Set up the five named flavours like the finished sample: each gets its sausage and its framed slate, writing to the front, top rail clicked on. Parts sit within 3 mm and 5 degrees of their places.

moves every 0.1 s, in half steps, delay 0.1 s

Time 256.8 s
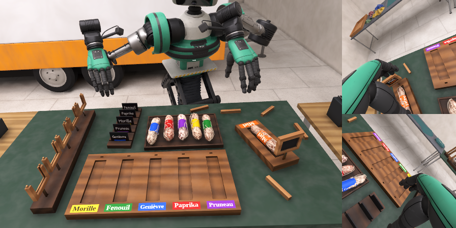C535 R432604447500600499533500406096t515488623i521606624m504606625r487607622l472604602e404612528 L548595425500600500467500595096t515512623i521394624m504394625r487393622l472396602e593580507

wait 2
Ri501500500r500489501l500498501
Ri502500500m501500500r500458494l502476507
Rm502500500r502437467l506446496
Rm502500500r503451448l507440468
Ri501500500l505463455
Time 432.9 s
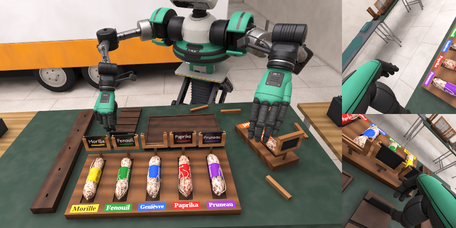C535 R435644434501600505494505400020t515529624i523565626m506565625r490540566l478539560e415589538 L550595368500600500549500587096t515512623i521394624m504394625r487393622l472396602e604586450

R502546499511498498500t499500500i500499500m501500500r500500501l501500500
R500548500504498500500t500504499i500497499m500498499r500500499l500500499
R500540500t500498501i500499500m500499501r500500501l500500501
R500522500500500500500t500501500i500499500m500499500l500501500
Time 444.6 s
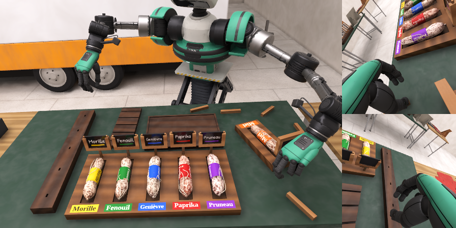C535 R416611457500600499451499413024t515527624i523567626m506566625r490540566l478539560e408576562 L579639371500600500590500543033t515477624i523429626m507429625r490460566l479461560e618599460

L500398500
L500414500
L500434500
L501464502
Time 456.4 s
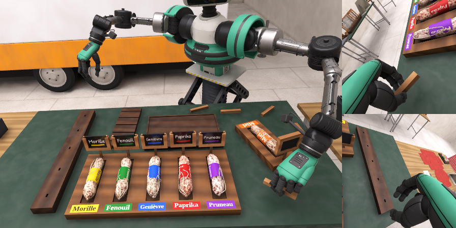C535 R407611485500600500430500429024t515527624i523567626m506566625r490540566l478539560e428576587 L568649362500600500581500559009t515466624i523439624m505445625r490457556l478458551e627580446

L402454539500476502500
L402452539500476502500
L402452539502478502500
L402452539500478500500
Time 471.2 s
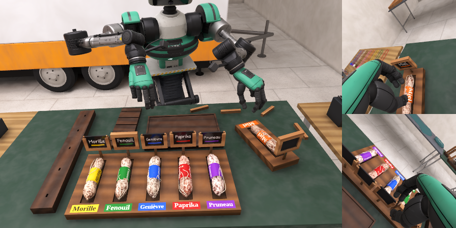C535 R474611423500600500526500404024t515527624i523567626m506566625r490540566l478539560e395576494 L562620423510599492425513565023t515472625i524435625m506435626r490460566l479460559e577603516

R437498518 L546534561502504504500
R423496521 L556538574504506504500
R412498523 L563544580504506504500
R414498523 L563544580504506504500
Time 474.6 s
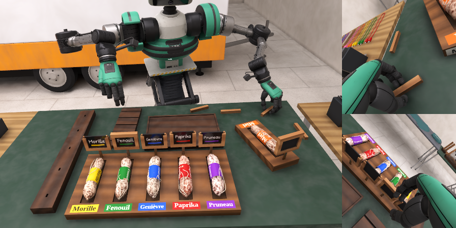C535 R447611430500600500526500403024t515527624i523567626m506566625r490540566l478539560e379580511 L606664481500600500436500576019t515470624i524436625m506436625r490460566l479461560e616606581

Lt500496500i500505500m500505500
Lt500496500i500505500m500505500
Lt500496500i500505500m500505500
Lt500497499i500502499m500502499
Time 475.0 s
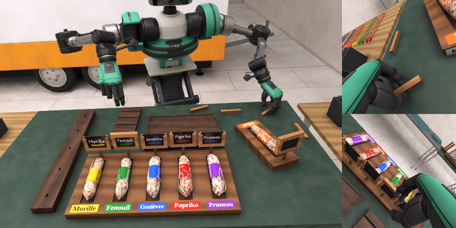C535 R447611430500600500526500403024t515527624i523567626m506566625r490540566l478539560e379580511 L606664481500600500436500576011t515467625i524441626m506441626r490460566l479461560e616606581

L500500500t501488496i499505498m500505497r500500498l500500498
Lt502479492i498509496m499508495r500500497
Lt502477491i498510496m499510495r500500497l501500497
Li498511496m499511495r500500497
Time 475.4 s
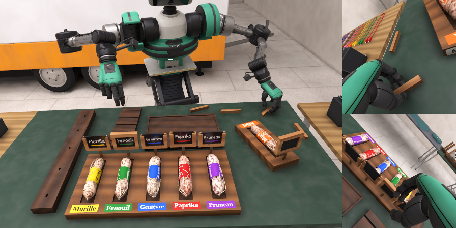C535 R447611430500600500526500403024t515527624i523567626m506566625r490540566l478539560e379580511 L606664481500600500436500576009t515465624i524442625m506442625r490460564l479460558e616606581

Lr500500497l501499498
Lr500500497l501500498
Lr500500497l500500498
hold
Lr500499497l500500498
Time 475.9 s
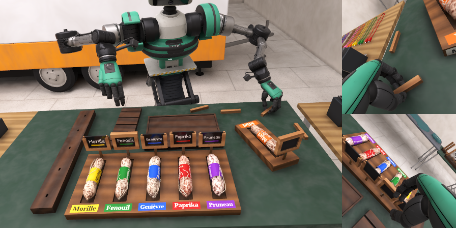C535 R447611430500600500526500403024t515527624i523567626m506566625r490540566l478539560e379580511 L606664481500600500436500576008t515465624i524442625m506442625r490460560l479460554e616606581

L496486498
L490466493500502500500l500499498
L471450480500506500500
L442448462498514500500r500499499
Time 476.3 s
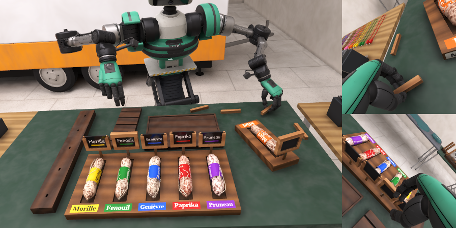C535 R447611430500600500526500403024t515527624i523567626m506566625r490540566l478539560e379580511 L604658480500600500437500577008t515465624i524442625m506442625r490459557l478459552e616607580

L421450447498518500500
L416452441498520498500r499499499l500499499
L416452441500520498500
L416452441498520498500
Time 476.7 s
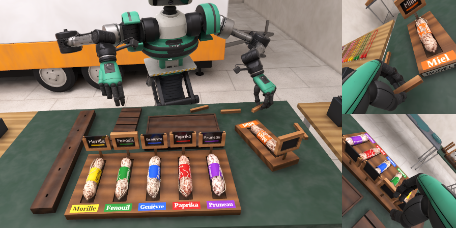C535 R447611430500600500526500403024t515527624i523567626m506566625r490540566l478539560e379580511 L588649468501600499447501585008t515465624i524442625m506442625r490458556l478458551e612615566

L415452443498518500500r500498499
L415454443498518500500e463506418
L415454443498520498500
L415452443496520498500
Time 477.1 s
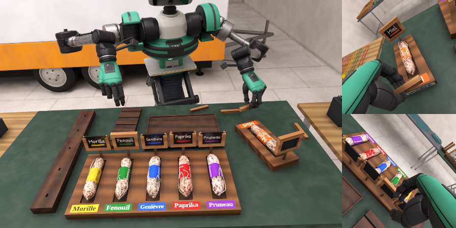C535 R447611430500600500526500403024t515527624i523567626m506566625r490540566l478539560e379580511 L571639456502600498459503591008t515465624i524442625m506442625r490457556l478458551e604617549

L415454443496520500500
L415452443498518500500
L415454443498518500500
L413454443496520500500
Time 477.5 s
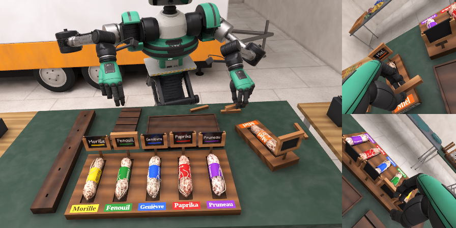C535 R447611430500600500526500403024t515527624i523567626m506566625r490540566l478539560e379580511 L554630445502600497471504596008t515465624i524442625m506442625r490457556l478458551e593615533

L414460441496520500500
L412464440496520500500e440468438
L412474438498520500500
L410482438496520500500
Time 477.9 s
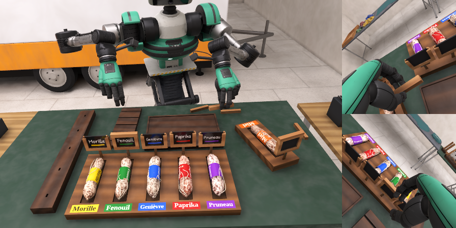C535 R447611430500600500526500403024t515527624i523567626m506566625r490540566l478539560e379580511 L536623432502600495485505599008t515465624i524442625m506442625r490457556l478458551e581609520

L408492438496520500500
L408498438496520500500
L410508436496520500500
L410518436496520500500e420470471
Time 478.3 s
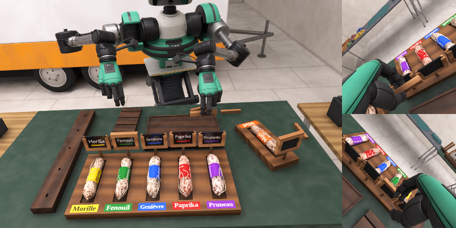C535 R447611430500600500526500403024t515527624i523567626m506566625r490540566l478539560e379580511 L518622420501600493499507600008t515465624i524442625m506442625r490457556l478458551e565603512

L417524443496518500500e429460476
L433522454496516502500e445458483
L458516469496510502500e463466488
L483508485
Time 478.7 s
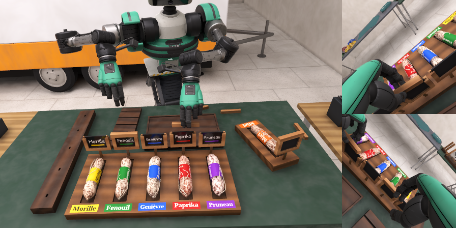C535 R447611430500600500526500403024t515527624i523567626m506566625r490540566l478539560e379580511 L504627410501600492510508599008t515465624i524442625m506442625r490457556l478458551e552595508

hold
hold
hold
L500504502502494502500
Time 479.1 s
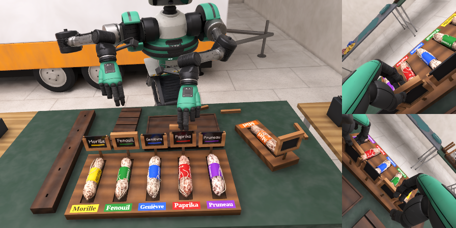C535 R447611430500600500526500403024t515527624i523567626m506566625r490540566l478539560e379580511 L503627409500600491510509599008t515465624i524442625m506442625r490457556l478458551e552595508

L498508502504488502500
L498512502504486504500e494490498
L500510502504486504500e496488498
L502506502e500492498
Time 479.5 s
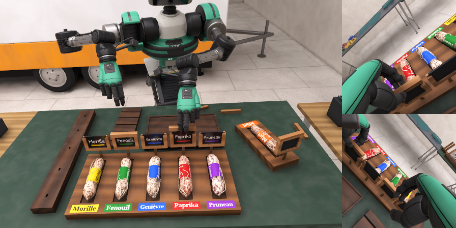C535 R447611430500600500526500403024t515527624i523567626m506566625r490540566l478539560e379580511 L503629410499600493502507600008t515465624i524442625m506442625r490457556l478458551e551594508

L500502502
hold
hold
hold
L498504502502500498500
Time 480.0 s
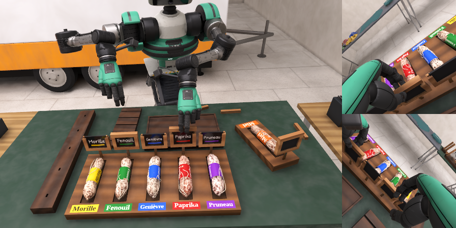C535 R447611430500600500526500403024t515527624i523567626m506566625r490540566l478539560e379580511 L503629410498600494500506600008t515465624i524442625m506442625r490457556l478458551e551594508

L498508502t503479492i498512495
L498512500500500498500e500494498
L500512500e504492498
hold
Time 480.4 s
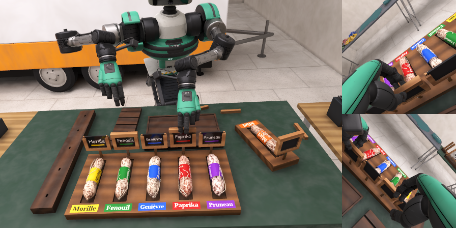C535 R447611430500600500526500403024t515527624i523567626m506566625r490540566l478539560e379580511 L503632410500600494500506600008t515465624i524442625m506442625r490457556l478458551e551593508

L500500500
hold
hold
hold
L500498500502500500500t504468485i496517493m499516492r500500501
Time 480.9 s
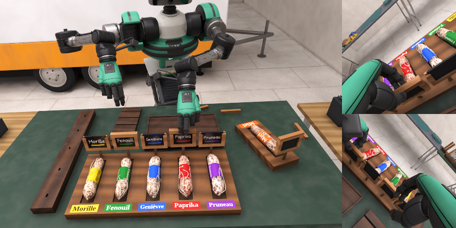C535 R447611430500600500526500403024t515527624i523567626m506566625r490540566l478539560e379580511 L503632410499600494500506600008t515465624i524442625m506442625r490457556l478458551e551593508

L500498498504500500500t506461478i495521490m499520489
L500498496504498498500t506460478e488484499
L500500496504498498500i494521490m499520489e486480497
L498500496t506459477r500500499e486482497
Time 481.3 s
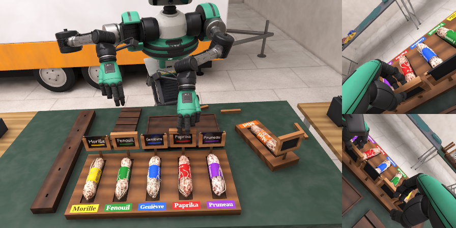C535 R447611430500600500526500403024t515527624i523567626m506566625r490540566l478539560e379580511 L503632409500600497499503600007t515465624i529444624m505442625r490457556l478458551e548590507

L498500496504500500500e486486501
L500506500e490494497
L500512500t507459476i489520490e498498500
L500518500e502502500
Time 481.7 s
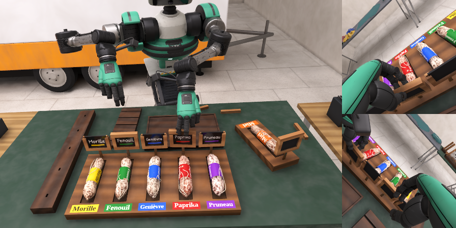C535 R447611430500600500526500403024t515527624i523567626m506566625r490540566l478539560e379580511 L502632409500600498499502600007t514465624i529444624m507442625r490457556l478458551e546588507

L502524500e502504500
L502524500t509460477
L502522500
L502514500
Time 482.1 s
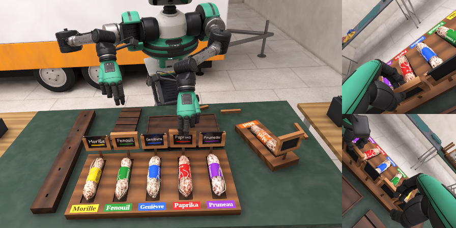C535 R447611431500600500526500403024t515527624i523567626m506566625r490540566l478539560e379580511 L502633409500600497500503600007t514465623i524443625m507442625r490457556l478458551e546587507

L502504498t507460478i496520491
L500496498
L500488500i498522490e500486500
L500488502
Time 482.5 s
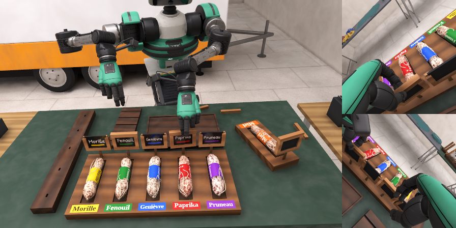C535 R447611430500600500526500403024t515527624i523567626m506566625r490540566l478539560e379580511 L503632409500600499500501600007t516464624i519442625m506443625r490457556l478458551e546587507

Lt503460477
L500498502
L500498500i494520491
hold
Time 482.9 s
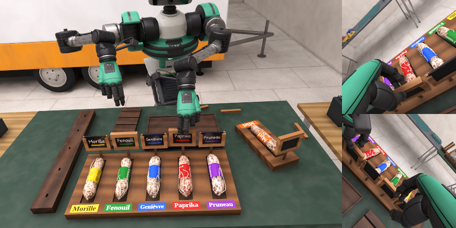C535 R447611430500600500526500403024t515527624i523567626m506566625r490540566l478539560e379580511 L503631409500600499499501600007t514465624i526443625m507442625r490457556l478458551e547586507

hold
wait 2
L500498502
hold
hold
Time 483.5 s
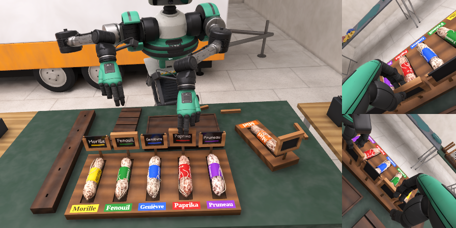C535 R447611430500600500526500403024t515527624i523567626m506566625r490540566l478539560e379580511 L503631409500600498499502600007t514465624i525443625m507442625r490457556l478458551e547586507

L500500500496496500500
L500502500494494500500
L500506502492494500500
L502506502492494500500t504469485i496515493m498517491
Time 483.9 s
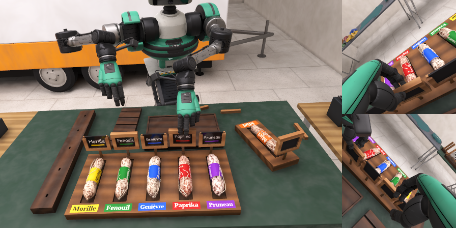C535 R447611430500600500526500403024t515527624i523567626m506566625r490540566l478539560e379580511 L502632408500600495496505600007t514464623i525443625m507441626r490457556l478458551e548586507

Lt501489496i498505498m499506497
Lt500501500i500499500m501500500
Lt500501500m501499500
Lt500501500i501498500m501499500
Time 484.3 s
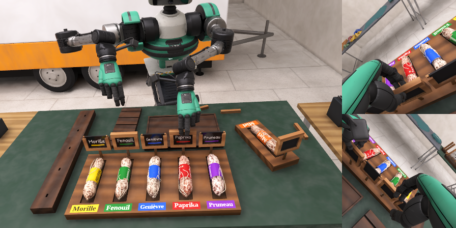C535 R447611430500600500526500403024t515527624i523567626m506566625r490540566l478539560e379580511 L503632409501600493495507600012t514467624i525441625m507440626r490457556l478458551e550587507

Lt500501500i500498500m500498500
Lt501504500i500495500m500495500r500501501l500501501
Lt501504500i499495500m500495499r500501502
Lm500498499r500502506l501502505
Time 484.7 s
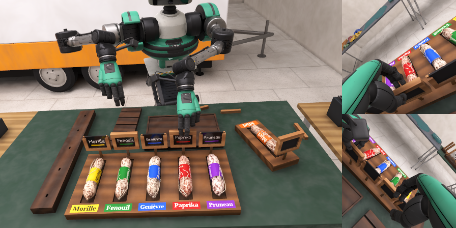C535 R447611430500600500526500403024t515527624i523567626m506566625r490540566l478539560e379580511 L503632409501600493495507600019t514470624i525437625m507435626r490458557l478459552e550587507

Lr500501504l501501504
Lm499500500r500501506
Lr500501505l500501504
Lr500501503
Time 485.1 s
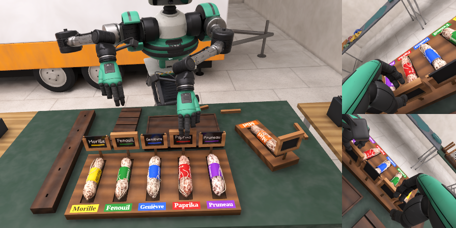C535 R447611430500600500526500403024t515527624i523567626m506566625r490540566l478539560e379580511 L503632409501600493495507600021t515472624i524435625m506435625r490460564l478461556e550587507

Lr500500502l501501502
Ll501500501
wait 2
L500498502502504500500
L500498502504508500500
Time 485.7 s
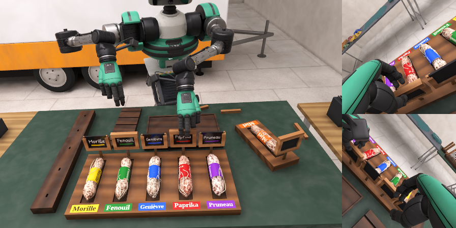C535 R447611430500600500526500403024t515527624i523567626m506566625r490540566l478539560e379580511 L503632409501600493496507600022t515472624i524435625m506435625r490460566l479461559e550587507

L500498502506508502500
L500500504506508502500
L500498504504508500500
L500498502504508500500
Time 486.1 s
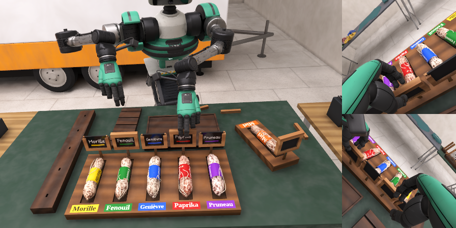C535 R447611430500600500526500403024t515527624i523567626m506566625r490540566l478539560e379580511 L502632409499600497501503600022t515472624i524435625m506435625r490460566l479461559e550587507

L500498500502504500500
L500498500
hold
Lt500496501i500505500m500505500
L500500502
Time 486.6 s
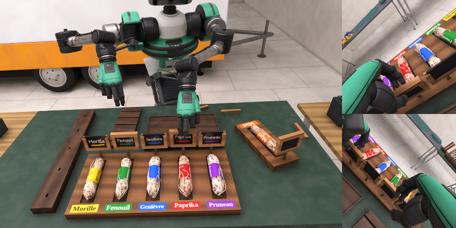C535 R447611430500600500526500403024t515527624i523567626m506566625r490540566l478539560e379580511 L502632409499600498503502600021t515472624i524435625m506435625r490460566l479461559e549587507

Lt500496500i499506500m500505500
Lt500494500i499506500m500505500
L502500500i500506500m500505500
Lt500498499i500502499m500500499
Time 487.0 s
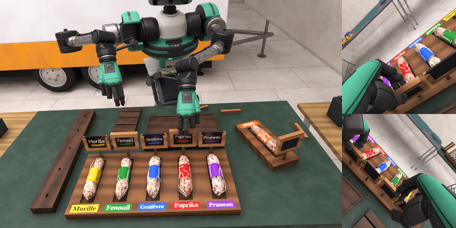C535 R447611430500600500526500403024t515527624i523567626m506566625r490540566l478539560e379580511 L502632409499600498503502600011t515468625i524442626m506441626r490460566l479461559e549587507

Lt502482493i498508496m500507496r500500499l500499499
Lt504466484i496516493m499514492r500500497l500500498
Lt506458476i496522489m499520489l501500497
Lt506460477r500500497l501500497
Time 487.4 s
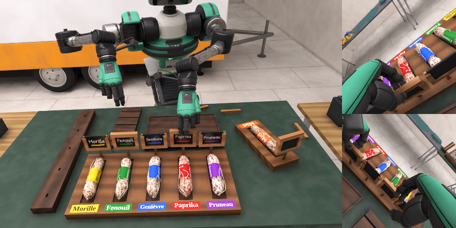C535 R447611430500600500526500403024t515527624i523567626m506566625r490540566l478539560e379580511 L503632409499600498503502600008t515465624i523442625m506442625r490460564l479461558e550587507

L500498500i498523489r500500497
L500496498502498500500t506461478i499524489r500500497l500500498
L498494498504496498500r500500497l500500498
L498492498504494498500
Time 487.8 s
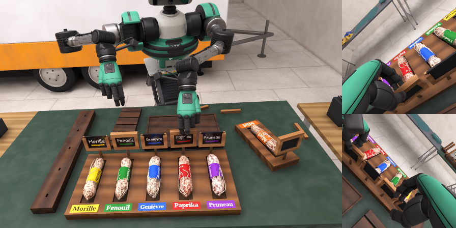C535 R447611430500600500526500403024t515527624i523567626m506566625r490540566l478539560e379580511 L503632409499600499502501600007t515465624i524442625m504442625r490460561l479461554e547586507

L498494498i494521490r500499497l500499498
L500496500502498500500
L500498500
Li494521490r499499499l500499499
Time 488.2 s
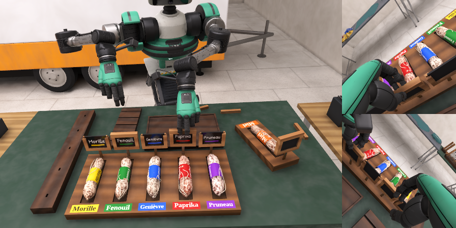C535 R447611430500600500526500403024t515527624i523567626m506566625r490540566l478539560e379580511 L502631409500600501500499600007t514465624i525443625m504442624r490459558l479460552e545585507

hold
hold
Lr500499499l500499499
L500498502498500500500
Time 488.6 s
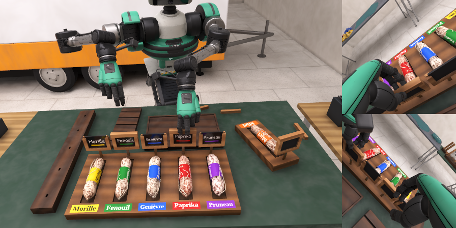C535 R447611430500600500526500403024t515527624i523567626m506566625r490540566l478539560e379580511 L502631409500600501500499600007t514465624i526443625m504442625r490458557l478459551e545585507

L500500500496498500500
L498502500492498498500
L498502500492498498500
L498502500494498500500t503478491i496511495m501510495
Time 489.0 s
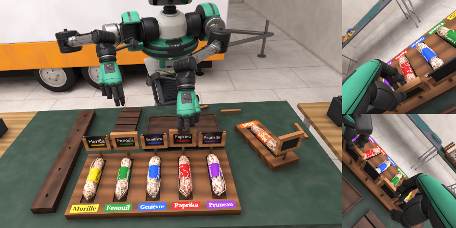C535 R447611430500600500526500403024t515527624i523567626m506566625r490540566l478539560e379580511 L502631408501600497499503600007t514465624i526444625m504442625r490457556l478458551e547586507

Lt501500500i499500500m500501500
Lt500501500i500499500m500499500
Lt500501500i501499500m499499500
Lt500501500i501498500m499498500
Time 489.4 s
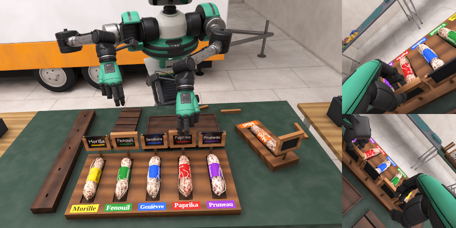C535 R447611430500600500526500403024t515527624i523567626m506566625r490540566l478539560e379580511 L502632408501600495498505600012t514468624i526442625m504441625r490457556l478458551e547586507

Lt500501500i500498500m500497500
Lt500505500i499494500m501494500r500500503l500501503
Lt501503500i498495500m502496500r500501504
Lr500503504l501502506
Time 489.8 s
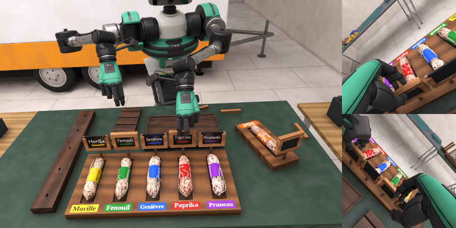C535 R447611430500600500526500403024t515527624i523567626m506566625r490540566l478539560e379580511 L502632408501600495498505600021t514472624i525436625m505435625r490458559l478459553e547586507

Lr500502505l500501503
Li499500500m501500500r500501505l500500503
Lr500499503l500500502
Lt500499500r500500502
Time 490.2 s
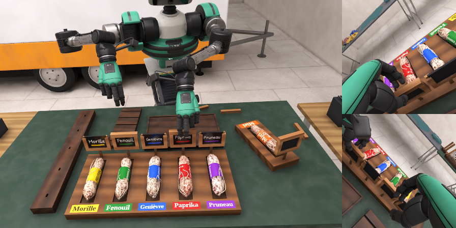C535 R447611430500600500526500403024t515527624i523567626m506566625r490540566l478539560e379580511 L502632408501600495498505600022t515472624i524435625m506435625r490460564l478460557e547586507

Lr500500502l501500501
Ll501500501
hold
Ll500501501
L502500502502502500500
L502500504504502500500
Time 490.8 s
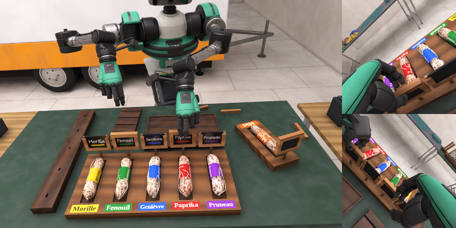C535 R447611430500600500526500403024t515527624i523567626m506566625r490540566l478539560e379580511 L502632408501600495498505600021t515471624i524435625m506435625r490460566l479461559e547586507

L504500504506504500500
hold
L500498502502502500500
hold
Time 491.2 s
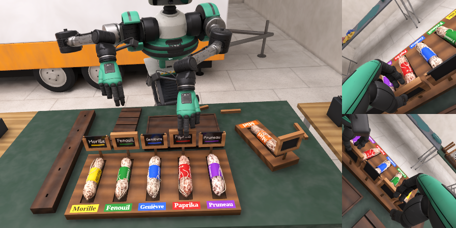C535 R447611430500600500526500403024t515527624i523567626m506566625r490540566l478539560e379580511 L503632409501600498501502600021t515471624i524435625m506435625r490460566l478461559e547586507

hold
L500500500t500495500i500505500m500505500
hold
Lt500495500i500505500m500505500
Lt500496500i500506500m500505500
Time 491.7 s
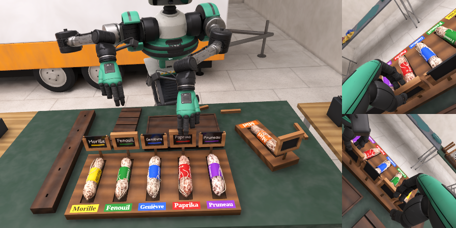C535 R447611430500600500526500403024t515527624i523567626m506566625r490540566l478539560e379580511 L502632409501600499501501600013t515467624i524440626m506439625r490460566l478461559e547586507

Lt500500499i500502500m500501500
Lt501484494i498507497m500507496r500500498l501500499
Lt504467485i497514493m499514492r500500497l501500497
Lt506458477i496520490m498519489r500500497
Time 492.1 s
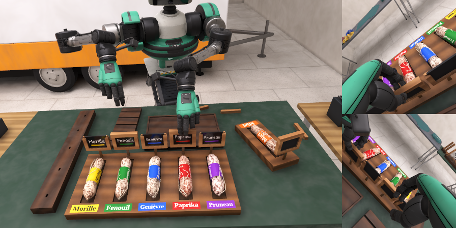C535 R447611430500600500526500403024t515527624i523567626m506566625r490540566l478539560e379580511 L502632409501600499501501600009t515466624i523442625m507442625r490460565l479461559e547586507

Lr500500497l501500497
L500494498502498500500i498521490r500500497
L500492498504498500500r500500497l500500498
Li497520491m495519490r500500497l500500498
